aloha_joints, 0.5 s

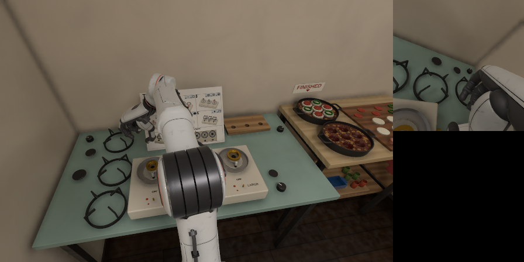R joints -3 15 88 15 72 -92, 642 153 179, -1 -1 -100, 47 88 -2, 32, tips 22 29 162, 23 103 160, 8 62 105, -14 57 94, -31 56 85. Torso joints 373. Base. Camera 11 35 762, 73 -15 -67, -20 -98 0
[-0.054, 0.263, 1.529, 0.260, 1.264, -1.604, 0.24, 0.022, 0.029, 0.162, 0.023, 0.103, 0.160, 0.008, 0.062, 0.105, -0.014, 0.057, 0.094, -0.031, 0.056, 0.085, 0.373, 0.000, 0.000, 0.000]

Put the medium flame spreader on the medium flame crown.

[-0.247, 0.410, 1.363, 0.224, 1.050, -1.209, 0.20, 0.022, 0.033, 0.161, 0.023, 0.100, 0.161, 0.009, 0.062, 0.101, -0.014, 0.057, 0.090, -0.030, 0.056, 0.081, 0.373, 0.000, 0.000, 0.000]
